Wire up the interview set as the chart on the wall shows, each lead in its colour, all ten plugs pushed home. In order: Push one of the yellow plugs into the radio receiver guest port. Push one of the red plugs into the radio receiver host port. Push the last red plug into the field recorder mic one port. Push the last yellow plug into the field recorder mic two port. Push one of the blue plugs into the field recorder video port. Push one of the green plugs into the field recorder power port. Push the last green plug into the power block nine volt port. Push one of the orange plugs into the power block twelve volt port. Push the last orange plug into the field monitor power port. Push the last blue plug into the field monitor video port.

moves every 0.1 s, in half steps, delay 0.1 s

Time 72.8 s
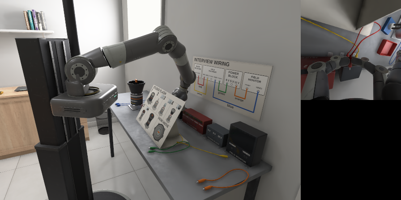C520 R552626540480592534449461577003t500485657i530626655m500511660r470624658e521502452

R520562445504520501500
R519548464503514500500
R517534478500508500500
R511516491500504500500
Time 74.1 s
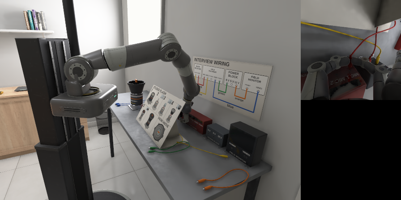C520 R558637531484591537459460582002t500485657i530626655m500511660r470624658e524509446

R509500505
R509500505
R510498504
R509498502
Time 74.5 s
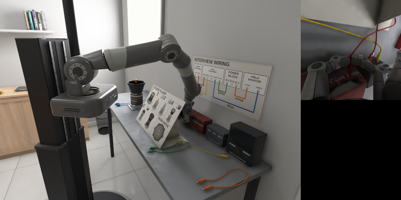C520 R560637532483591537459459582003t500485657i530626655m500511660r470624658e524510447

hold
hold
hold
R507500501
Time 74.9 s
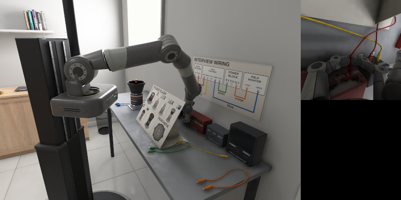C520 R560637532484591537459459582002t500485657i530626655m500511660r470624658e524510448

R510500504
R514498505
R516498506
R517498508
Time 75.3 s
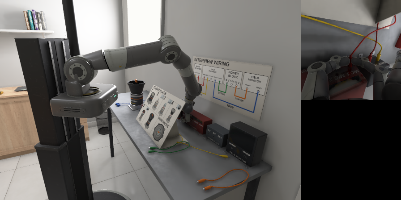C520 R561637533483591537460459582002t500485657i530626655m500511660r470624658e524511448

R520498507
R522500509
R520500507
R520498507
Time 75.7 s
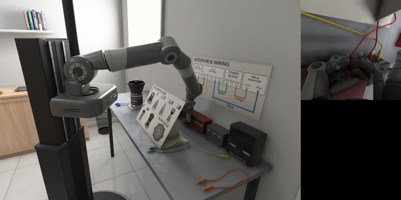C520 R562637533483591537460459582002t500485657i530626655m500511660r470624658e524513449

hold
hold
R511500502t500508496m500486492
R503500500t500500499m500499500r500501500
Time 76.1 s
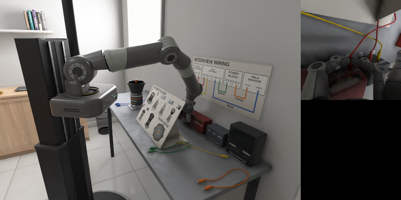C520 R562637533483591537460459582002t500485657i530626655m500511660r470624658e524512449

R501500499t500498500m500501500r500501500
Rt500497500m500502500
Rt500496500m500503500
R500500497t500492500m500509499
